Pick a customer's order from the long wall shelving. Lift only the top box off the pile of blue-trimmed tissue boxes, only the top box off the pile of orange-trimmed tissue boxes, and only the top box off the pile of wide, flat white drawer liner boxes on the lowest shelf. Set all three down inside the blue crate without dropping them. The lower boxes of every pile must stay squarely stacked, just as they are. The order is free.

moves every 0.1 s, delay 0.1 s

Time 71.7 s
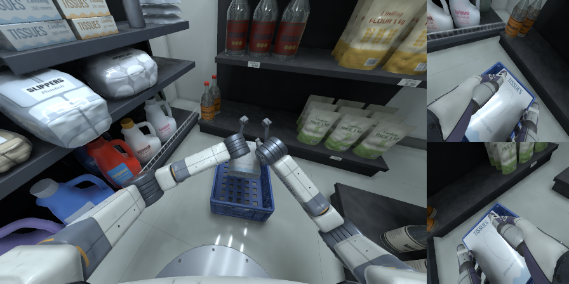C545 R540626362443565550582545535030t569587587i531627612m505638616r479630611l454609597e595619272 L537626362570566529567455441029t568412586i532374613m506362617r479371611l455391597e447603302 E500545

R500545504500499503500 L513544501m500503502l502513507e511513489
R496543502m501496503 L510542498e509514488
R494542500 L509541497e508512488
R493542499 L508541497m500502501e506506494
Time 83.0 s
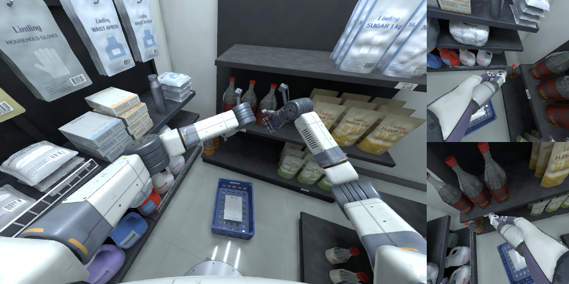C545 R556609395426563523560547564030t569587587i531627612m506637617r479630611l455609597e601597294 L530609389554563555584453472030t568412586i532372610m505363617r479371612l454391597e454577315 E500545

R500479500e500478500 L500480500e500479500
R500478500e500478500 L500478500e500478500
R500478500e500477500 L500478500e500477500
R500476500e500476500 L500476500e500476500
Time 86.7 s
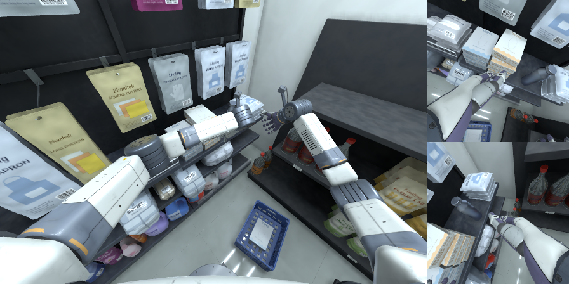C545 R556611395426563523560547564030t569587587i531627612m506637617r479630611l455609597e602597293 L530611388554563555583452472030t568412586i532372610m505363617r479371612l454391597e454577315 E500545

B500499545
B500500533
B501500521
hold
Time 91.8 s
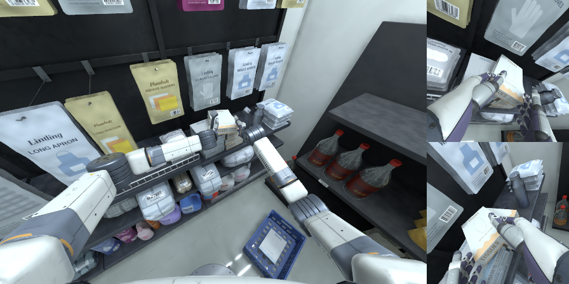C545 R519624402425547546562527573030t569587587i532627613m506638616r479629612l455609597e576615289 L513622393574547548564473428030t568412586i532372610m507362616r479371612l454391597e426589308 E500545

R475499476500504502500e494509490 L489499481500502498500m502515509e482515486
R475499476500504502500e498506493 L489500481
R474499476500504502500e499504495 L489499482m501516509
R474499477500504502500e499502497 L489500482500502498500
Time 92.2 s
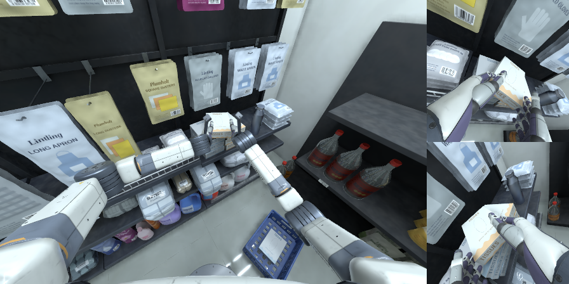C545 R512623393429547552568527568030t569587587i532627613m505638617r480629612l455609597e573619285 L506622387574547549565473429031t568412586i532372610m507361616r479371612l454391597e418593303 E500545

R477500480500503502500e499501498 L492502484m501517509
R482502485500501502500r501494503e500501499 L496504487
R489503491e502501499 L500506492
R494504496r501494503e503500499 L502508496e498508493
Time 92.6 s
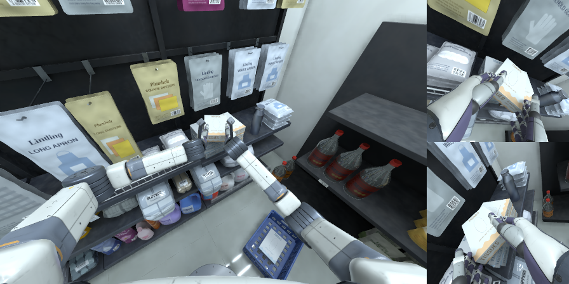C545 R506624387433547557572527563030t569587587i532627613m505638616r479629612l455609597e573620284 L501623382573547550565472429030t568412586i532372610m506362616r479371612l454391597e412594300 E500545

R501503499m502490505r501495504 L499507497m501516509e497512490
R508502500 L492503497e492509489
R511499501497498501500m501492504 L491499499498500499500m501514508
R508497503493498501500r501498501 L495496503493496500500m501509505
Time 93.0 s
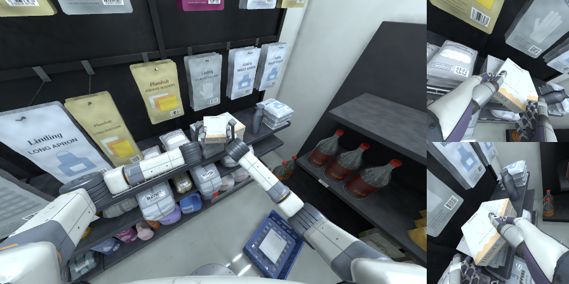C545 R509625386432547556572528564027t569587587i532627613m507632619r480626614l455609597e575620283 L499625381574546548564472429026t568412586i532372610m506371622r479371612l454391597e410598296 E500545

R506495505489498500500m500498501 L501495508489493501500m501502502
R505496506487498499500m500500501r499504497 L504495510487491501500m500498499
R503495506486498499500m500504499r499505497 L504495512486490501500m500494497
R502496506486498499500m499506497 L503495512486490501500m499490494
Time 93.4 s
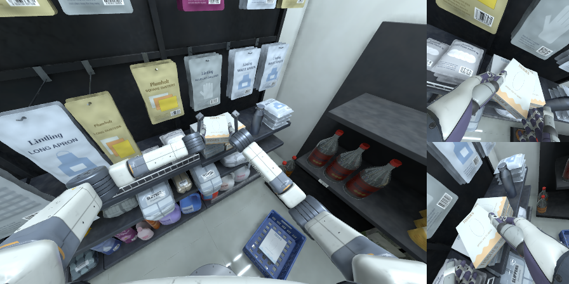C545 R511624388431555547570537561026t569587587i532627613m507631621r480626613l455609597e576616288 L499624384569554548571462441024t568412586i532372610m507374624r479371612l454391597e414595300 E500545

R501495506487498499500m499506496 L502496511487490500500m499490494
R501496505488498499500 L502496509488491500500m499493495e519488513
R501497503492499499500 L501498506492494500500m499496497
hold
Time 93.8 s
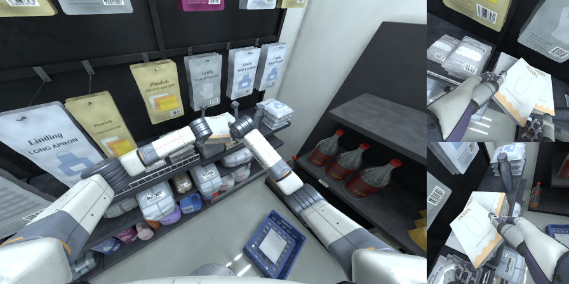C545 R511622389430563534569547555030t569587587i532627613m506637617r479629612l455609597e574611295 L499622388563563547578453458029t568412586i532372610m506364617r479371612l454391597e423592306 E500545

R500500500499500500500 L500500501
L500499500500500500500
hold
hold
hold
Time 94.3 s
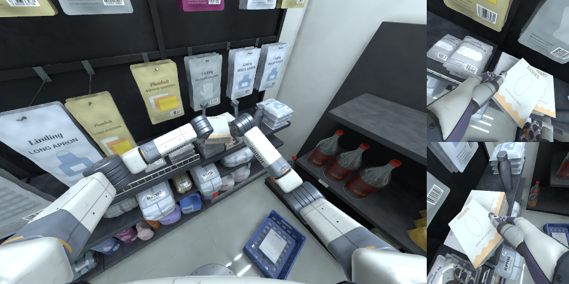C545 R511622390430564533569547554030t569587587i532627613m506637616r479629612l455609597e573609297 L499622388562563546578452460030t568412586i532372610m505363616r479371612l454391597e424590307 E500545

hold
R501500500
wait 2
R500500502 L500500502
R499500509 L499500509
R498500517 L499500517
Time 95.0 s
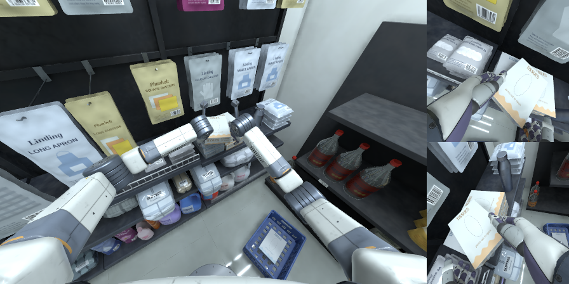C545 R511622390430564533569547554030t569587587i532627613m506637616r479629612l455609597e573609297 L499622389562563546578453460030t568412586i532372610m505363616r479371612l454391597e424590307 E500545

R497500524 L499500524
R497500528e489484516 L499500528
R497500530 L498500530500499500500
R498500530 L499500530
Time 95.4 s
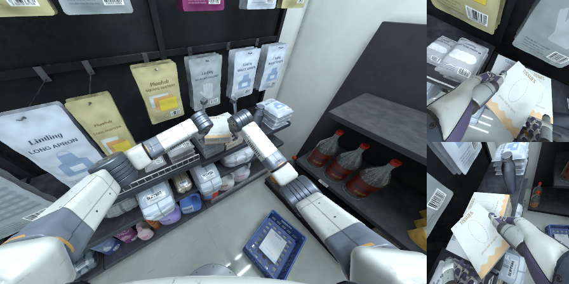C545 R510622398430564533569548554030t569587587i532627613m506637616r479629612l455609597e569605301 L499622397562563546578452460030t568412586i532372610m505363616r479371612l454391597e428588309 E500545

R498500530 L499500530
R497499530 L499500530
R495500526 L501500526e521486508
R494500520500500500500 L504500520
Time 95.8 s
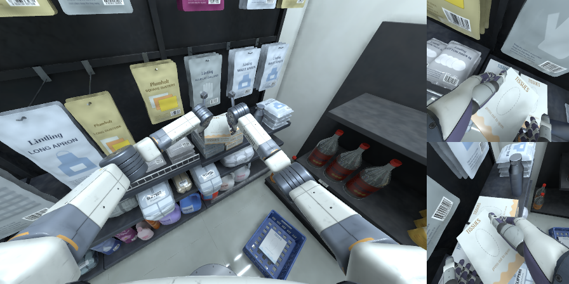C545 R509622411430564533569548554030t569587587i532627613m506637616r480629612l455609597e562597308 L498622410562563547578452460030t568412586i532372610m505363616r479371612l454391597e437585312 E500545

R491500510 L507499512
R489499502 L511499504
R489499499 L511500501
R490500499 L510500500
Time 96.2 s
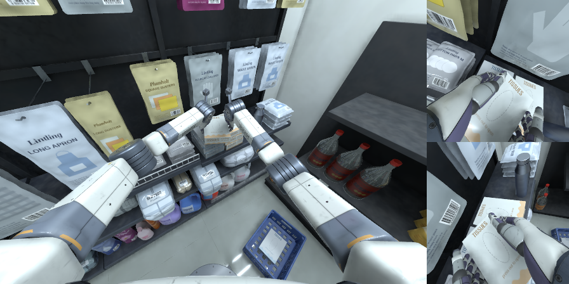C545 R506622416430564533569548555030t569587587i532627613m506637616r479629612l455609597e556592311 L501622415562563547578452460030t568412586i532372610m505362616r479371612l454390597e444581314 E500545

R492500499 L508500500l501502501
Rm500498502l500497502 Lm501502502l501504502
Rl500496503 Lm501503503l501505503
Rm500497503r500497502l500495503 Lm501504503l501506504
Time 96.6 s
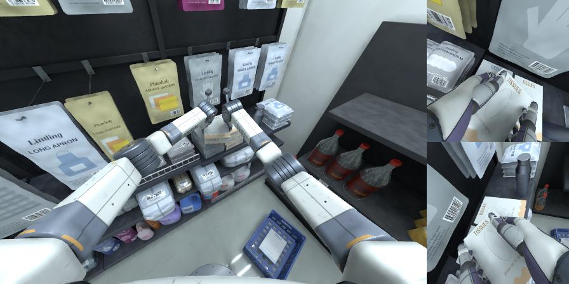C545 R504622416431565533570547554031t569587587i532627613m505640615r479631610l454612594e555591311 L502622416561564547579453461031t568412586i532372610m505360615r479369610l454388594e446580314 E500545

Rm500496503 Lr501503502
Rm500495503r500496502l501494504 Lm501504503r501504503l501506505
Lm501504503l501507505
Rm501495503l501494504 Lm501505503
Rl501494504 Ll501507505
